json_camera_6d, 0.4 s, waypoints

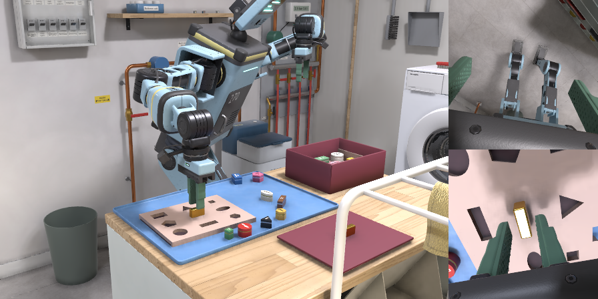R -72 136 1214, 0 96 29, -56 -24 80, 28. L 323 -300 1931, 0 96 29, -39 26 -88, 110. Base. Camera 535, 0 -96 -29
{"right": {"position": [-0.072, 0.136, 1.214], "rotation": [-0.832, 0.160, -0.532, -0.555, -0.240, 0.796], "gripper": 0.028}, "left": {"position": [0.323, -0.300, 1.931], "rotation": [0.922, 0.111, -0.370, -0.386, 0.263, -0.884], "gripper": 0.110}, "base": [0.000, 0.000, 0.000]}

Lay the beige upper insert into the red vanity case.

{"right": {"position": [-0.072, 0.158, 1.221], "rotation": [-0.831, 0.161, -0.532, -0.556, -0.239, 0.796], "gripper": 0.028}, "left": {"position": [0.323, -0.300, 1.931], "rotation": [0.922, 0.111, -0.370, -0.386, 0.263, -0.884], "gripper": 0.110}, "base": [0.000, 0.000, 0.000]}
